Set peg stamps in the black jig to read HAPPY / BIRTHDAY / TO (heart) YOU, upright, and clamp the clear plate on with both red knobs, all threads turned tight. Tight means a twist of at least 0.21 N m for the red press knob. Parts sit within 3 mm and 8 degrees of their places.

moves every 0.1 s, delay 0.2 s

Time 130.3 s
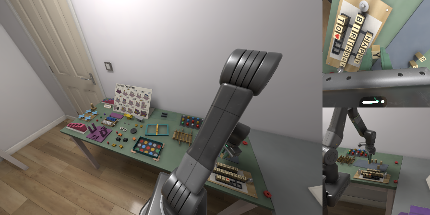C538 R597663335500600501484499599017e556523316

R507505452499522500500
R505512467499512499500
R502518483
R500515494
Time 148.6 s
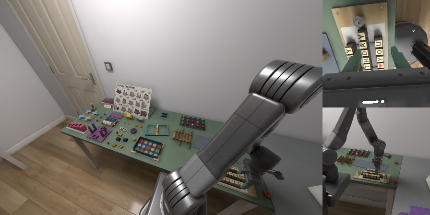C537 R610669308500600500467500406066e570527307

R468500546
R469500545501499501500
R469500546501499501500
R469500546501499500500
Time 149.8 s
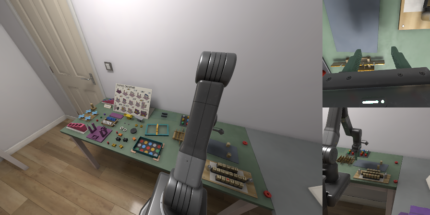C538 R570668367500600499472499404066e540528334

R469500545500498500500
R469499545
R469500545501499501500
R469500545501499501500
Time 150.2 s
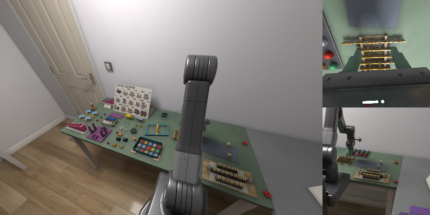C538 R557668387501600499473499404066e532532343

R470499544501499500500
R470499544501499500500
R469499545500499500500
R469499545500498500500
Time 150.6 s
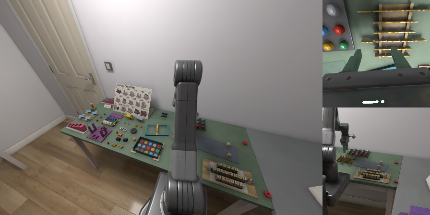C538 R543668407500600500475500403066e524538351

R470500545
R470500544501499501500
R470499544501499501500
R470499545
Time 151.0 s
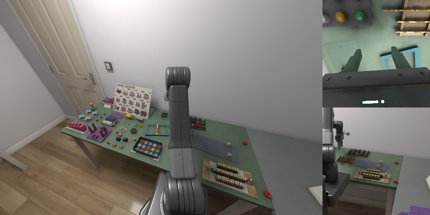C538 R530668428501600499477499403066e516547360

R470500544501499500500
R472507541
R476514536500499500500
R485521524
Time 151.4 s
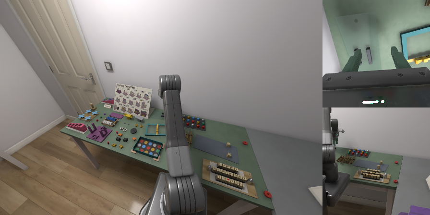C538 R516668447500600500478500402066e509560369

R494523510
R498516502
R500507499
R501502499
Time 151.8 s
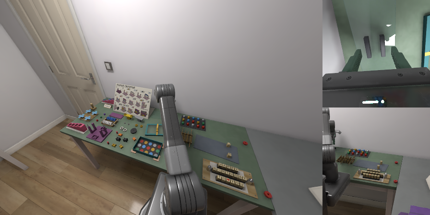C538 R509677458501600499479499402066e505574377

hold
hold
R500499498
hold
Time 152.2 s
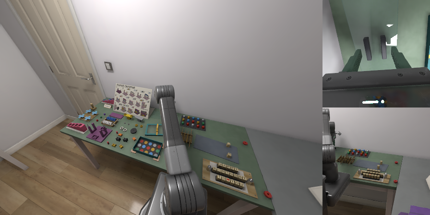C538 R508679459500600499479499402066e505576378

R500499499
R500502500501499500500
R499505501501497500500
R499511500
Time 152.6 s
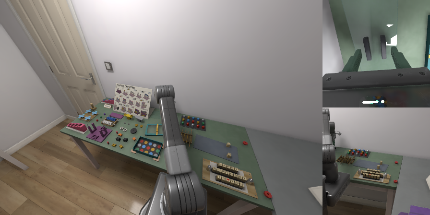C538 R508679459500600500479500402066e505575378

R500514499
R501511499
R501505499
hold
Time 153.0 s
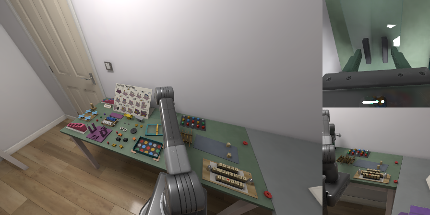C538 R508684459500600500482500402066e504578379

hold
R500499499500500501460
R500499499500500501460
R501499499500500500460
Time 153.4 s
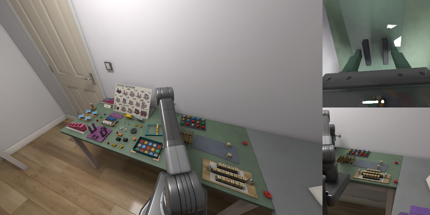C538 R508685459500600500482500402066e504579379

hold
R500499499500500500460
R500499499500500500490
R500497499500500500490
